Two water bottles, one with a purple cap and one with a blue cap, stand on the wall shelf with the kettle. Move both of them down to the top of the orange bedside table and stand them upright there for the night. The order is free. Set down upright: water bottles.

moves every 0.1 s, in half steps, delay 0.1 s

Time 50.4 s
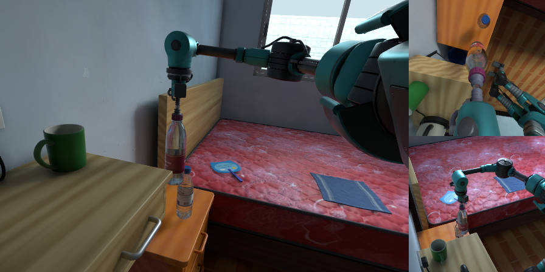C519 R484542404500600500597500524000e554498395

R499596498
R499596498
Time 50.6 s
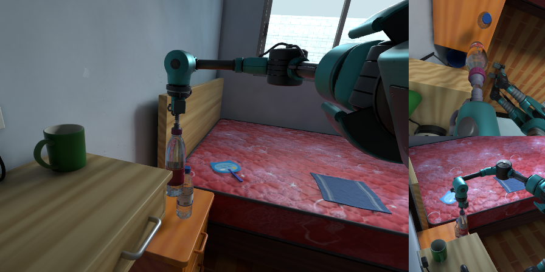C519 R484554404500600500597500524000e554501395

R499594498
R500594500
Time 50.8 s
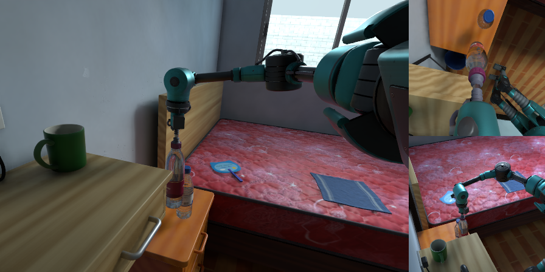C519 R484567404500600500597500524000e551506395

R500586500
R499574498
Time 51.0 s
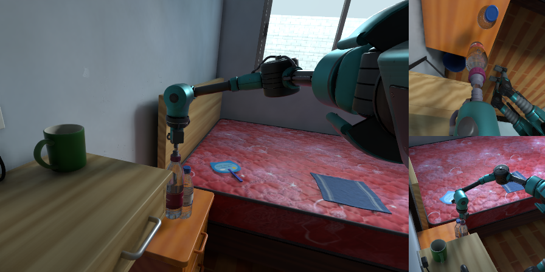C519 R485578405500600500597500524000e549510394

R499558498
R499546498
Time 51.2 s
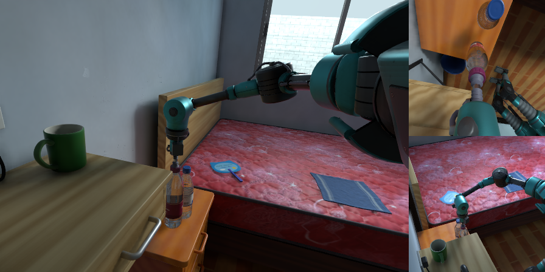C519 R485584404500600500597500524000e548512394

R499534498
R500524500
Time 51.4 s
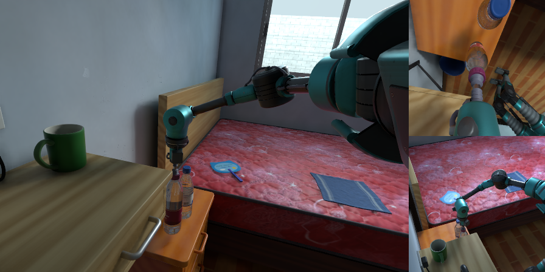C519 R484591404500600500597500524000e546515393

R500514500
R500506500
